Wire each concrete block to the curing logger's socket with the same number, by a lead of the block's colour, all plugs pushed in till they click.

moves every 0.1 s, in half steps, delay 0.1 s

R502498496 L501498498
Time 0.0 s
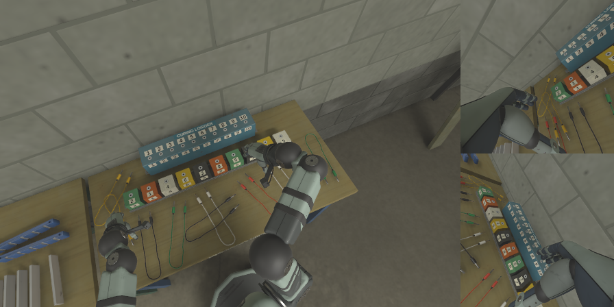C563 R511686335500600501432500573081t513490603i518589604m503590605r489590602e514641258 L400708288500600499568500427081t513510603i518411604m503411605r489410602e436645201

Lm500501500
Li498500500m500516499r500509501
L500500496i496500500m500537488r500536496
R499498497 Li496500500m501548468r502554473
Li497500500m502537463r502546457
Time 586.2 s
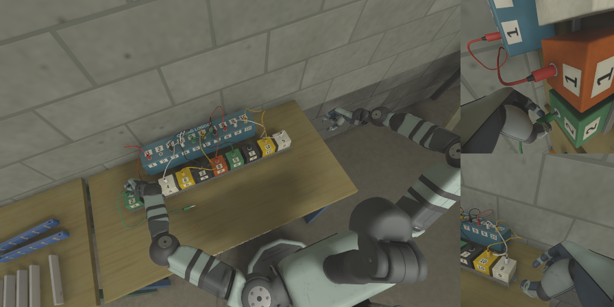C563 R587713389444582486476500597016t513520604i512559605m506537563r492534555e637639312 L372755333427560467538495408005t512474604i514449606m506462553r492464547e440692266

L495462496513500495500t500494499i500507498m500501509r500502508
L499478497t500489497i501511496m500501506r500502505
L501496498t501488497i502512496m500500502r500501502
Lt501489496i502510496m500500497r500500498
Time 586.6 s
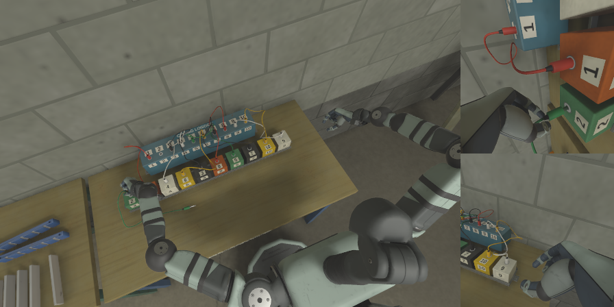C563 R587713389444582486476500597016t513520604i512559605m506537563r492534555e637639313 L370750332429564471538500407000t513468603i514455604m506463559r492466552e439690263

Lt501495498i501505498
Lm500500498r500500498
Lm500500498r500500498
Lm500500498
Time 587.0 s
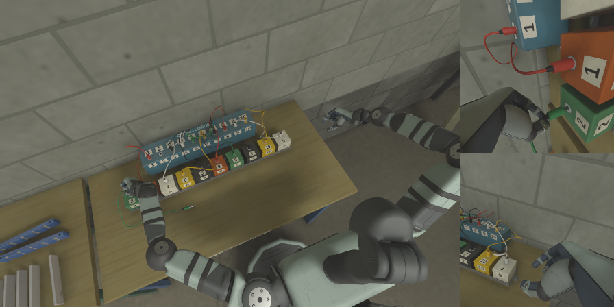C563 R587713389444582486476500597016t513520604i512559605m506537563r492534555e637639313 L370750332429564471538500407000t513468603i514455604m506463555r492466549e439690263

L501506498m500500498r500499498
L501514498m500499498
L502524496t501494498i501506498
L502530496t502492498i501508498r500499499
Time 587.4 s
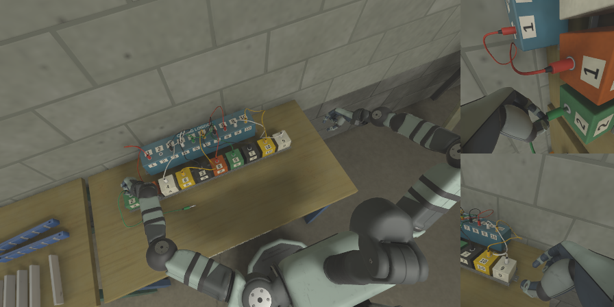C563 R587713389444582486476500597016t513520604i512559605m506537563r492534555e637639313 L370751332429564471538500407000t512468603i514455603m506463553r492465548e439691264

L503534497t503490497i502509497
L502542496t503488496i502512495
L502546496t504486494i503515493
L503538497t504484493i503517492
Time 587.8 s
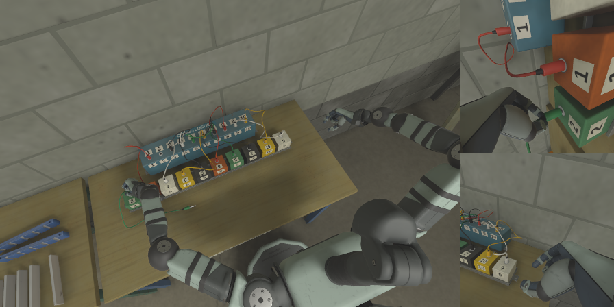C563 R588713389444582486476500597016t513520604i512559605m506537563r492534555e637639313 L370754332428563471538502408000t510467603i514455604m506462553r492464547e440693265

L506538496
L504540495t505485494
L503534497
L505522498
